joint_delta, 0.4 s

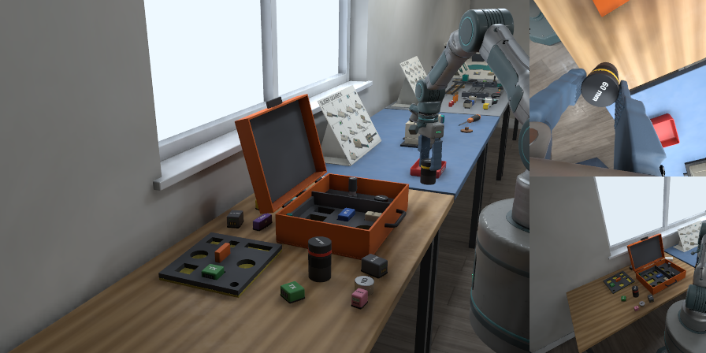R joints 47 54 74 0 50 77, 493 -495 127, 1 -1 -100, 83 -56 2, 49. Torso joints 251. Base. Camera -122 1194 685, 58 -75 -32, -80 -60 -3

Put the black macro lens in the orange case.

R431444536501523527491 B500500500
